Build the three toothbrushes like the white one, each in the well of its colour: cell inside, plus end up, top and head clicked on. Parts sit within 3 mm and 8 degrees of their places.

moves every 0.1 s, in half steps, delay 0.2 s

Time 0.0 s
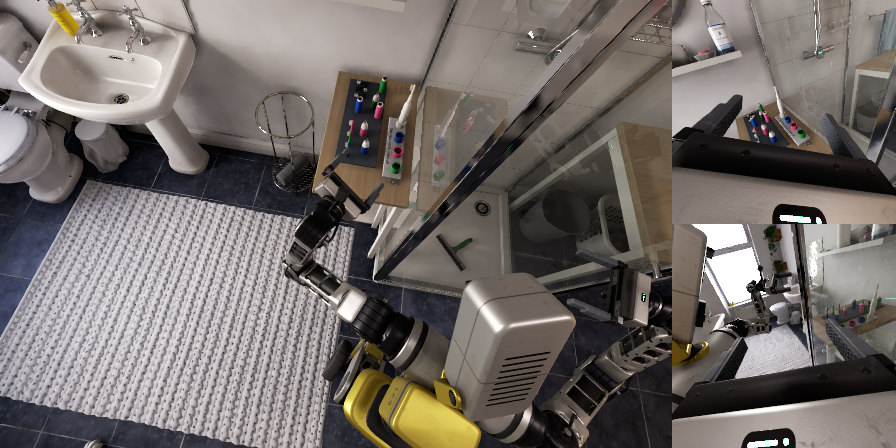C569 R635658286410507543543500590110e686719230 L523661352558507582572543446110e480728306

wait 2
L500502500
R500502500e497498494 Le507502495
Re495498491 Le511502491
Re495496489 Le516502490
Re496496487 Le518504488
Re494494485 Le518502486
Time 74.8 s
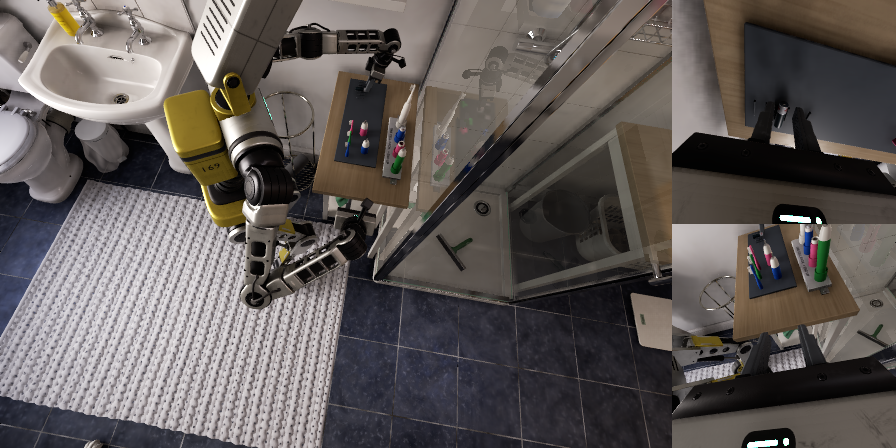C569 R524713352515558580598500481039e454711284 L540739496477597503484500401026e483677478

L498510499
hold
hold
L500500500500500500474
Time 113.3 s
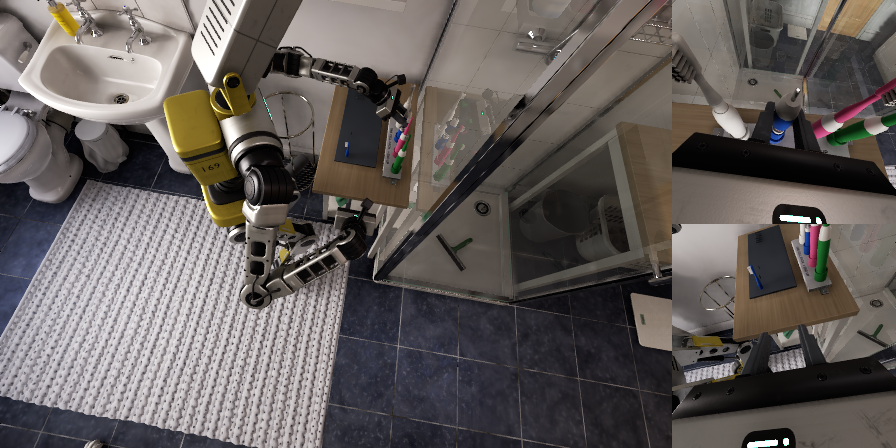C569 R524713352515558580598500481039e454711284 L572716434578558477472500404026e467699480

L498514499
L500512500
hold
hold
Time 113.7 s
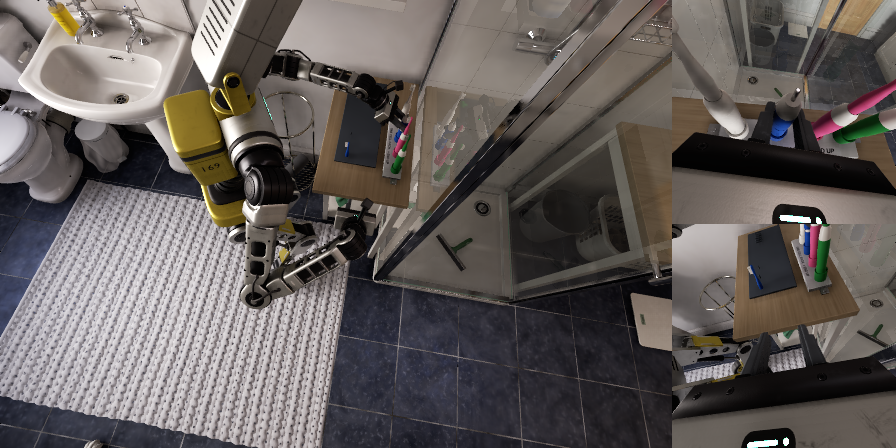C569 R524713352515558580598500481039e454711284 L572721435578558477472500404026e465701479

hold
L500512500
L500522500
L498532499
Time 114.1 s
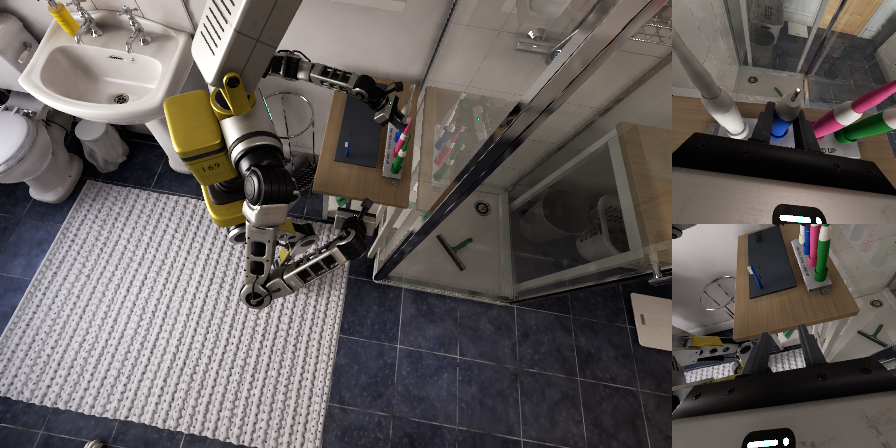C569 R524713352515558580598500481039e454711284 L572722435578558477472500404026e465701479

L497542501
L497542501
L499538502
L499526502
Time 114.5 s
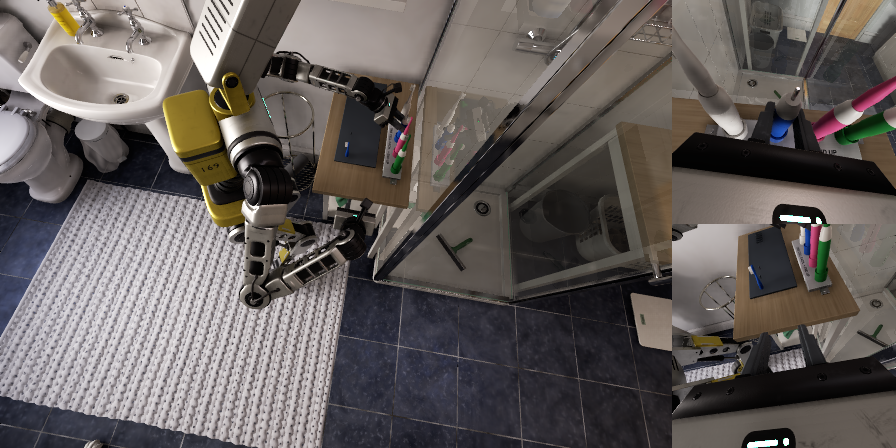C569 R523712352515558580598500481039e454711284 L572723434580556477471501404026e464702479

L499510502
L499504502
L497500501
hold
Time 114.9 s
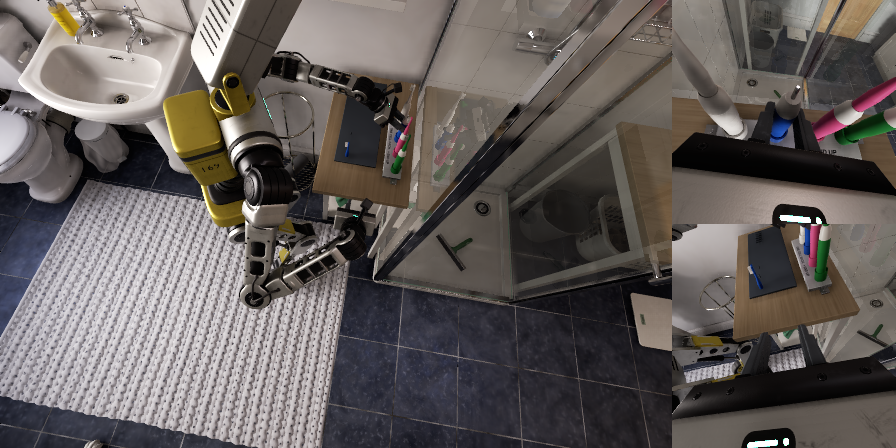C569 R524713352515558580598500481039e454711284 L572723434579556477471500404026e465702479

hold
L499500502499500502517
L496500502500500500500
L478500506
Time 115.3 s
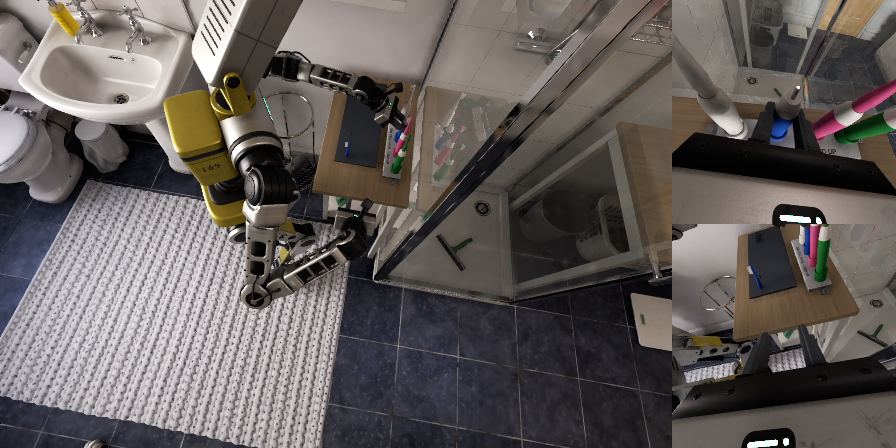C569 R524713352515558580598500481039e454711284 L572723434578558477472500404026e465702479

L457500510
L429496508501502503500
L406492499501506505494
L399488484502510508500
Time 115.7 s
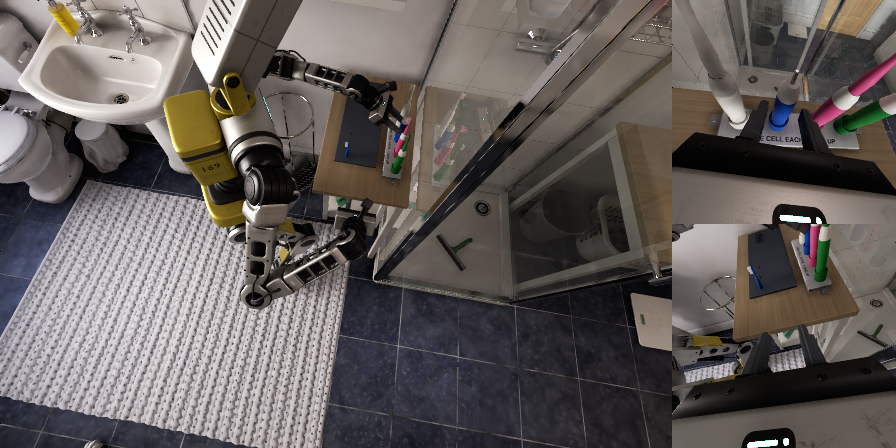C569 R524713352515558580598500481039e454711284 L565723436578558477471500404043e461703481

L400486470503512511490e456490532
L403486461503512511500e466490527
L404486454504512509497e471494518
L406486451504510509500e478498510
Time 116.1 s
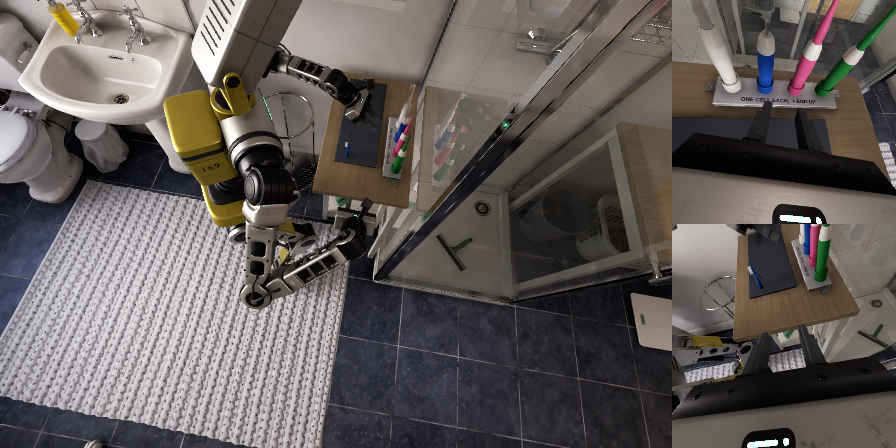C569 R524713352515558580598500481039e454711284 L543720432573563473465500406033e449703489

L409490450503510511500
L421500457502510508500
L439506465501508505497
L463512476501506505500
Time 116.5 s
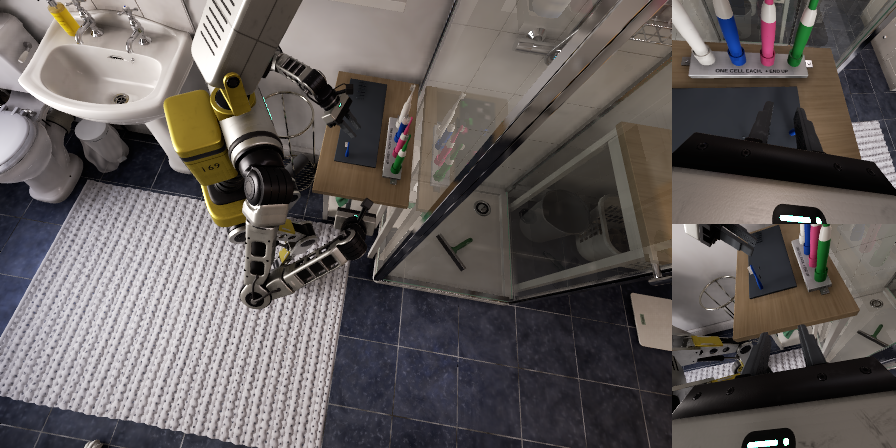C569 R524713352515558580598500481039e454711284 L523717421566568469457500410030e444702492

L484514488
L494510494
hold
hold
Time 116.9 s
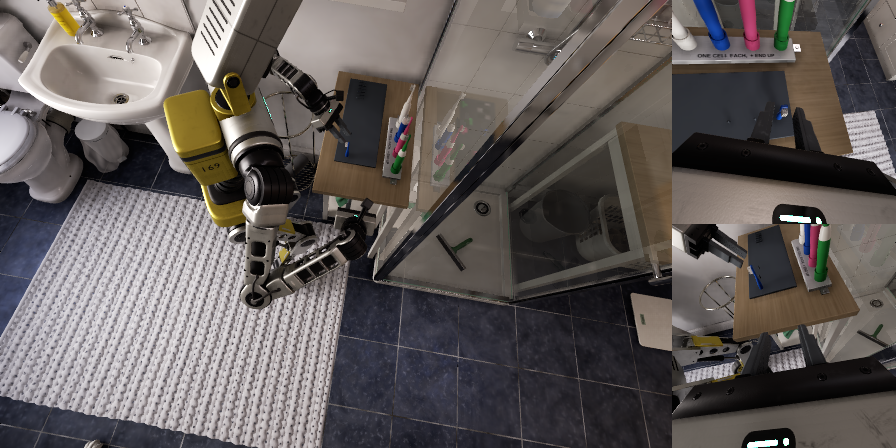C569 R524713352515558580598500481039e454711284 L516720417563570467454500411027e441704491

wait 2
L505520499
L509540496
L513550494
L513552494
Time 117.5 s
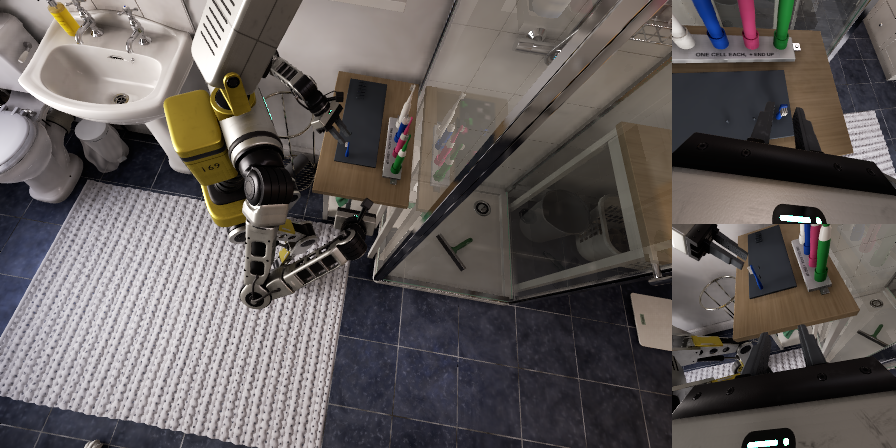C569 R524713352515558580598500481039e454711284 L516721417563570467454500411027e441705490

L513554494502502501500
L512550495
L507538495500500500500
L505524496
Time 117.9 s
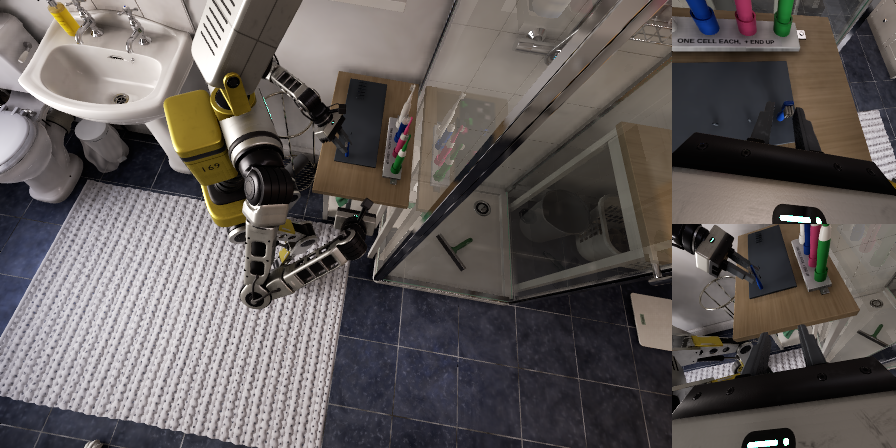C569 R524713352515558580598500481039e454711284 L519733415563571467454500411027e439708487

L504514498
L503508499
hold
hold
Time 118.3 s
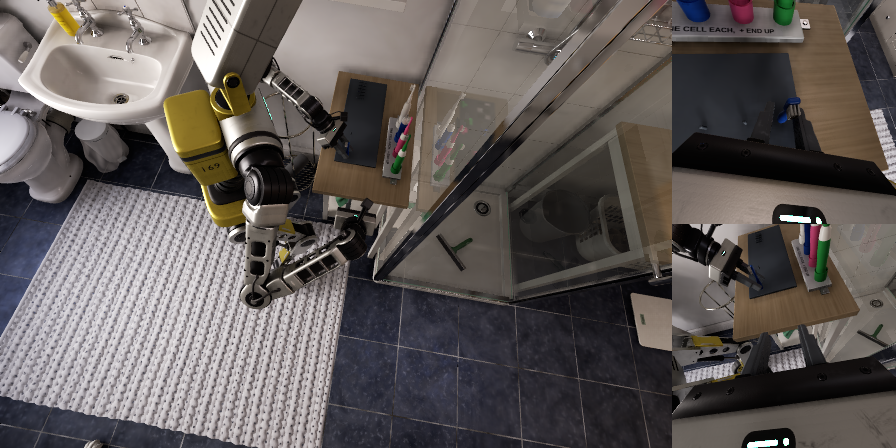C569 R524713352515558580598500481039e454711284 L520739414563570467454500411027e438710486

L500500500500500500473
hold
hold
hold
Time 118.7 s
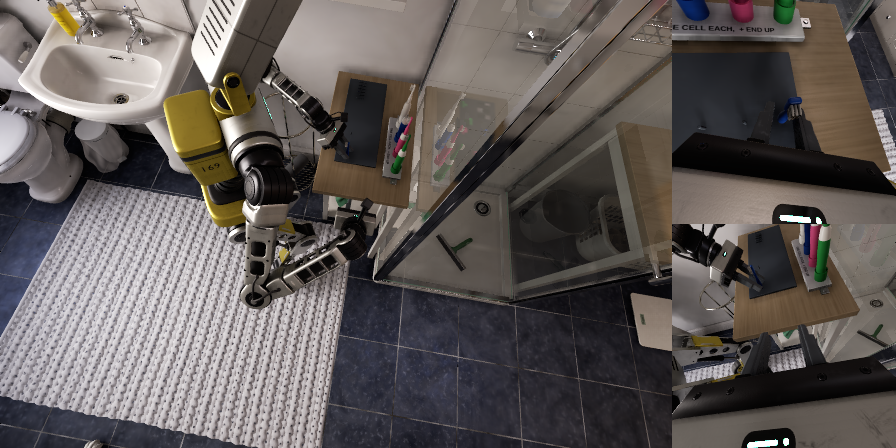C569 R524713352515558580598500481039e454711284 L521740415563570467454500411025e438710485

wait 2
L500484500
L503466502
L518448508e532480512
L536438514
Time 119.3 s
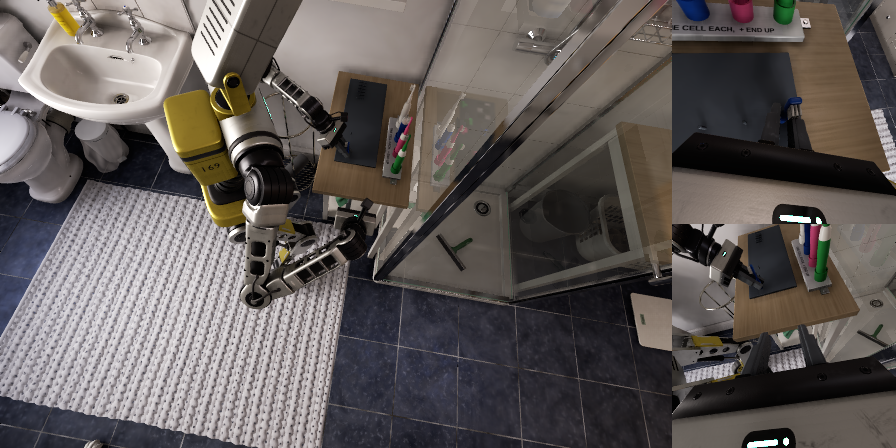C569 R524713352515558580598500481039e454711284 L521738415563570467454500411012e438710486

L559436522
L575438529
L583440532
L585444533
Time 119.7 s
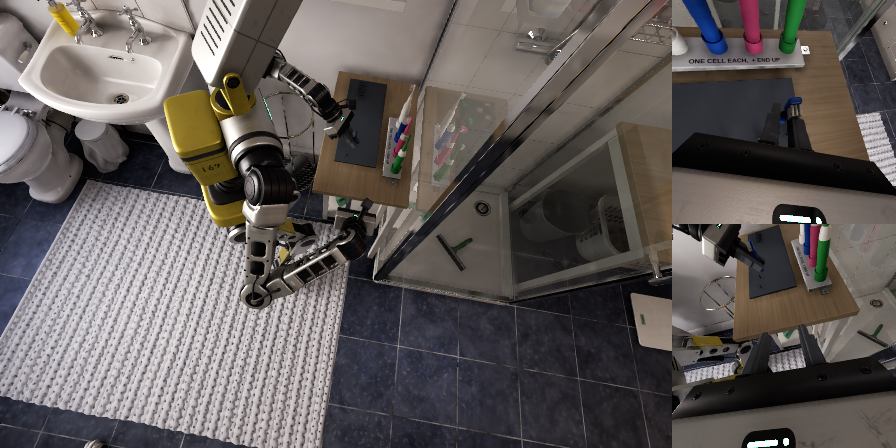C569 R524713352515558580598500481039e454711284 L528726418563571467454500411012e447705488

L587444534
L587446534
L587448534
L585450533
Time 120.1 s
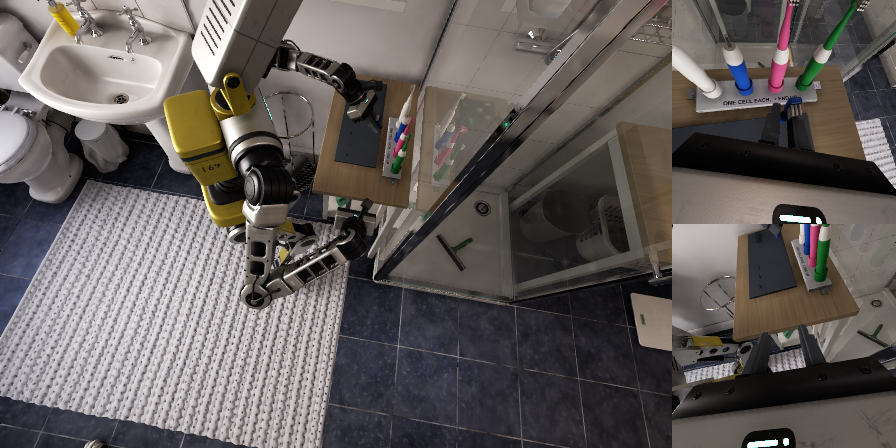C569 R524713352515558580598500481039e454711284 L547713425563571467454500411012e460697487

L574460528
L558472524
L538484517
L524494511
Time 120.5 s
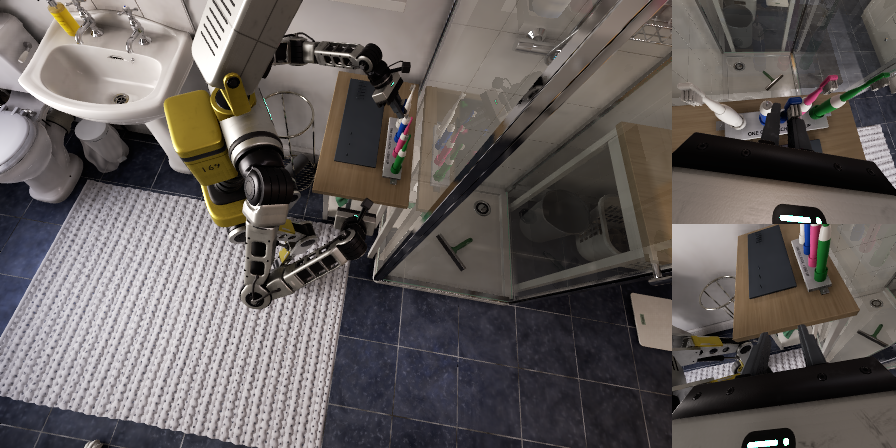C569 R524713352515558580598500481039e454711284 L565703432562571467454500411012e472689483

L511500504
hold
hold
hold
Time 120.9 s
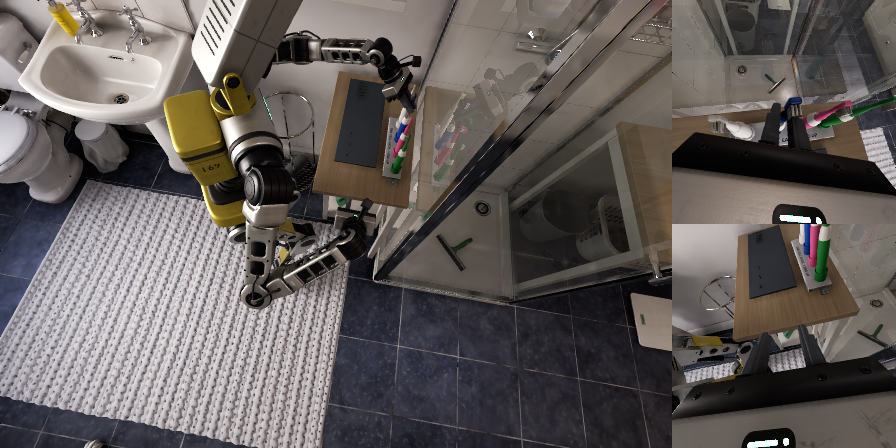C569 R524713352515558580598500481039e454711284 L571701434563571467454500411012e476686482

hold
L499506502
L499512502
L500516500
L500516500
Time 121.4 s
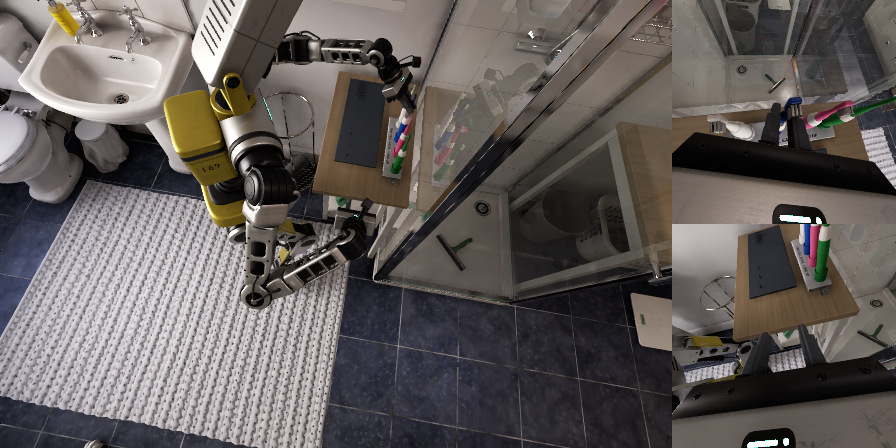C569 R524713352515558580598500481039e454711284 L571701434563571467454500411012e475686482

L498516499
L500514500
L500508500
hold
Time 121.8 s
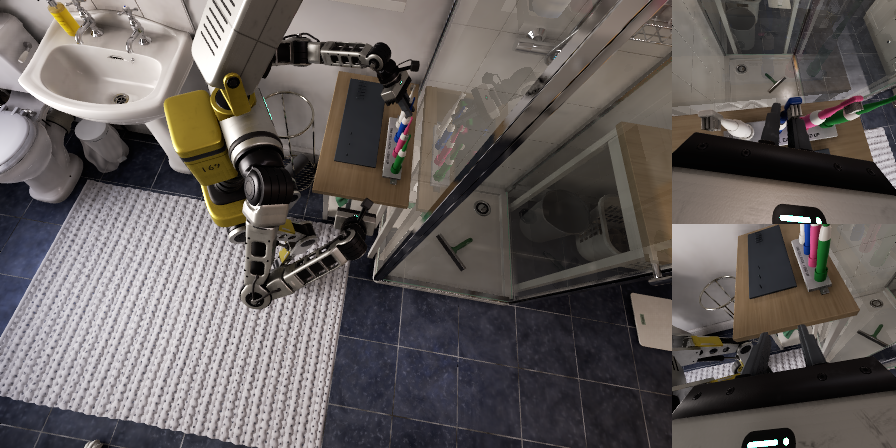C569 R524713352515558580598500481039e454711284 L571705434563570467454500411012e474688482

hold
L500514500
L500524500
L500530500
L500532500
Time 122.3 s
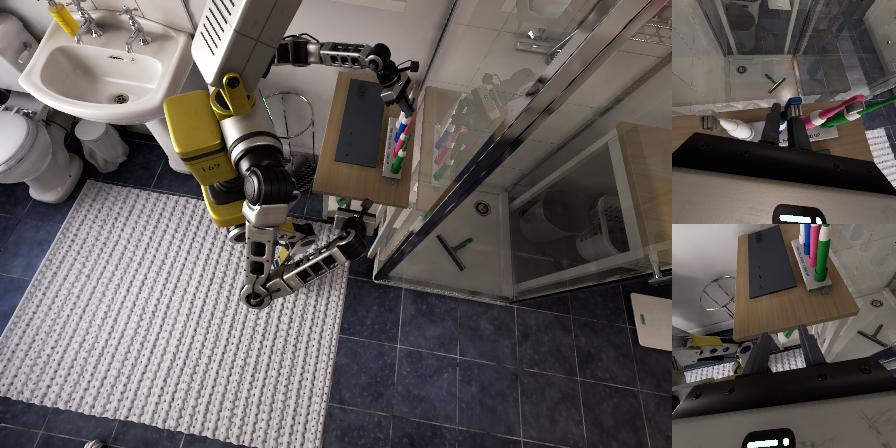C569 R524713352515558580598500481039e454711284 L571705434564570467454500411012e474688482

L497540501
L496546502
L499542502
L499538502
